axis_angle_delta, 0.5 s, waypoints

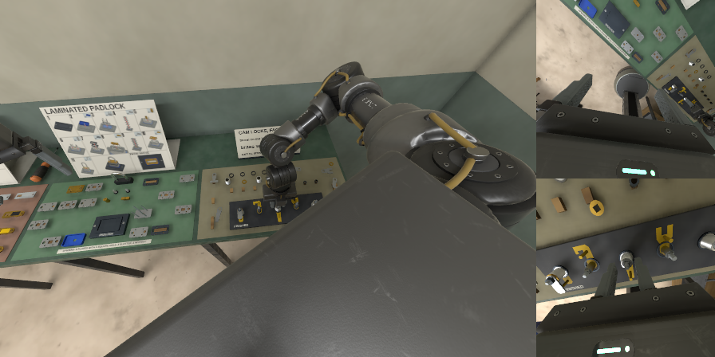R 344 -258 56, 0 0 -100, -49 -87 0, 32. L 549 228 407, 0 0 -100, 0 -100 0, 110. Head -36 58. Camera 106 -41 745, 43 -31 -85, -58 -81 0

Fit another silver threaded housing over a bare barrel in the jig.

right position: 7.9 3.4 2.1; rotation: -1.00 0.01 -0.02 0.2; gripper: 3.2
left position: 0.0 0.0 0.0; rotation: -0.26 -0.02 0.96 0.1
head: 0.1 0.0
